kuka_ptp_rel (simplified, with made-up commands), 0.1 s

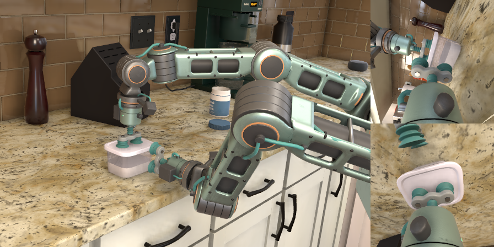R joints 115 -15 4 35 -14 -78 61, 710 -47 1040, 1 0 -100, 53 85 0, 0. L joints 111 10 27 105 -55 55 10, 640 -6 1032, 85 -53 5, 4 -3 -100, 40. Torso joints 647. Camera 445 1093 1475, 11 -95 -30, -99 -13 7

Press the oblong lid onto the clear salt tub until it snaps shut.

R: PTP_REL {A1 0.48, A2 0.06, A3 0.25, A4 -0.10, A5 0.06, A6 -0.55, A7 -0.01}
L: PTP_REL {A1 0.03, A2 0.00, A3 -0.04, A4 0.11, A5 -0.19, A6 0.06, A7 -0.17}
